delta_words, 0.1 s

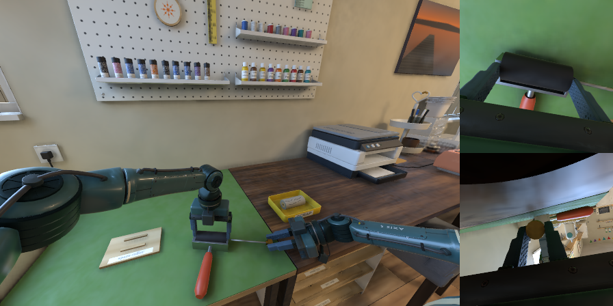R 133 446 355, -92 39 8, -9 0 -100, 25. L -60 427 374, -1 100 0, 100 1 -8, 100. Base. Camera 1233, 0 36 93, 100 0 0

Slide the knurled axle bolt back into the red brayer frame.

R left 3 close 24 L right 0 tipaway 0 close 10 B500500500
